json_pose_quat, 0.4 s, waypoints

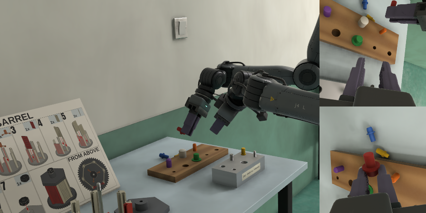R 557 -193 95, 41 39 -83, -18 -85 -49, 18. L 433 -67 149, 47 -52 -71, -37 -85 38, 27. Base. Camera 289 1142 490, 26 -94 -21, -97 -25 -7
{"right": {"position": [0.557, -0.193, 0.095], "rotation": [0.231, -0.945, 0.140, -0.183], "gripper": 0.018}, "left": {"position": [0.433, -0.067, 0.149], "rotation": [0.247, 0.915, -0.125, 0.293], "gripper": 0.027}, "base": [0.000, 0.000, 0.000]}

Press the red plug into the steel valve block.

{"right": {"position": [0.539, -0.168, 0.104], "rotation": [0.222, -0.930, -0.152, -0.249], "gripper": 0.000}, "left": {"position": [0.460, -0.058, 0.168], "rotation": [0.314, 0.897, -0.036, 0.308]}}
